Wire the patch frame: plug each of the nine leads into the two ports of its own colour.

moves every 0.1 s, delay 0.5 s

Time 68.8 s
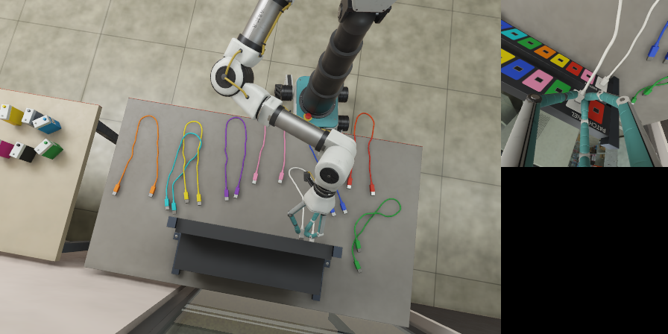C578 R544758252488584447598502481008t500479699i507501698m497502696e491709356

Rt500503500m506496500
Rt500502500i497499500m506496499
Rm501499499
Rt500499500m498501500
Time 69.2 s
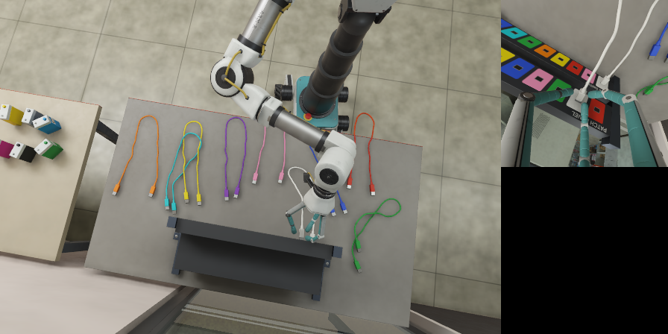C578 R544758251488583446598502481030t500467699i515506698m488508699e491709356

Ri500501501
Ri500501501
hold
hold
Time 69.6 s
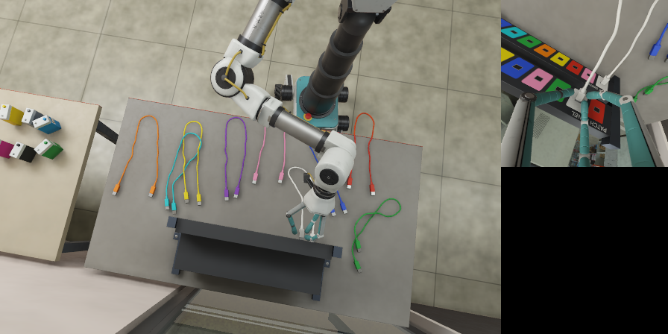C578 R544758251488583446598502481020t500470699i510505699m494504699e491709356

R501500507498500501500e494499504
R501502512497499501500
R501503517496499501500
R500503517497498501500
R501502513
R501500507499499500500
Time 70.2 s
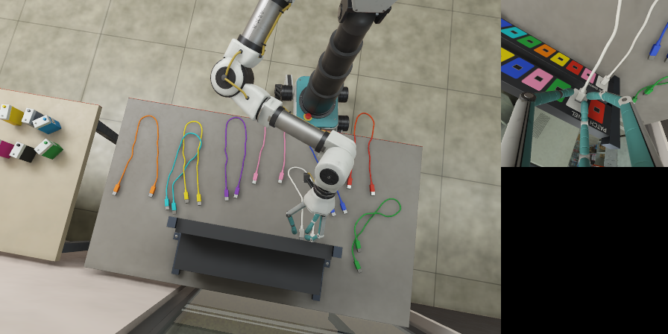C578 R544758251488583446598502481022t500469699i510506700m491505699e491709356

R501500503
hold
hold
Rt500507502i490495496m509495497
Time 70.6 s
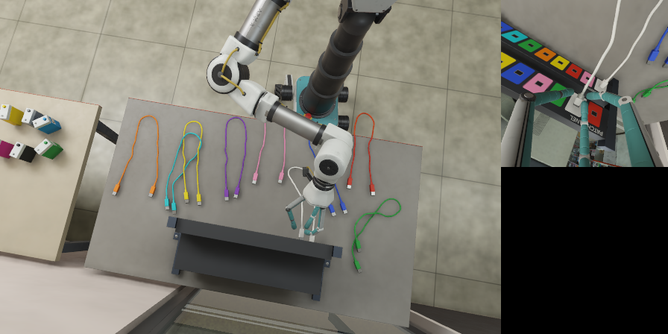C578 R544759256488581443598502482023t500469699i510506700m491505699e487710360

Rt500508502
Rt500510501m508495497
Rt500513499m507496497
Rt500513498m506497498
Rt500514497
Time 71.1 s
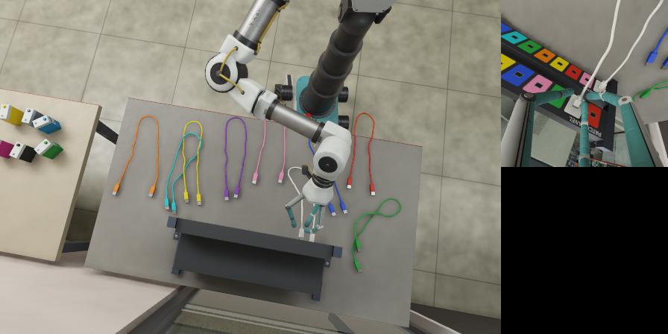C578 R544760257488581442598502483022t500469699i509505700m491505699e487710360

Rt500516496m509494496
Rt500516495m513489493
Rm513486493
Rm511483493
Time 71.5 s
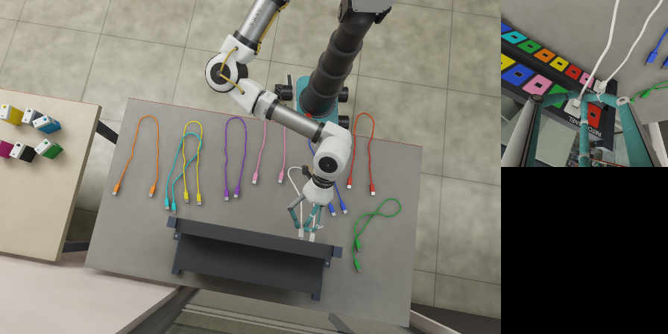C578 R544760256488581442598502483006t500482701i504502697m495503698e487710360

Rm510481493
Rm509480492
hold
hold
